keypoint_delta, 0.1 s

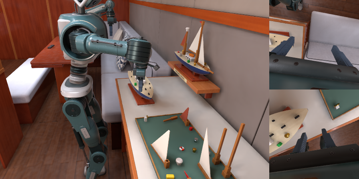R 46 467 971, 0 100 0, -10 0 -100, 44. L -181 269 1552, 1 100 -1, -10 1 100, 110. Base. Camera 629, 1 44 90, 100 -2 0

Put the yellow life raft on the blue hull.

R519492440514501494482499501 L500500500
